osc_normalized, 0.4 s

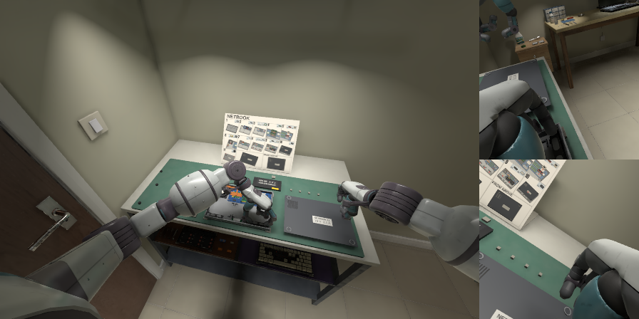R 597 -280 141, 7 0 -100, 100 1 7, 16, tips 24 33 133, 26 84 136, 9 54 93. L 521 26 32, -34 -6 -94, -1 100 -6, 31, tips 24 -23 138, 24 -93 140, 8 -56 79. Base. Head 13 41. Camera 130 19 722, 74 17 -65, 22 -98 0

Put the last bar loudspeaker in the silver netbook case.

[0.000, 0.000, 0.000, 0.000, 0.000, 0.000, 0.73, 0.000, 0.000, 0.000, 0.000, 0.000, 0.000, 0.000, 0.000, 0.000, -0.002, 0.001, -0.035, 0.000, 0.000, 0.000, 0.74, 0.000, 0.000, 0.000, 0.000, 0.000, 0.000, 0.000, 0.000, 0.000, 0.000, 0.000, 0.000, 0.000, 0.000]
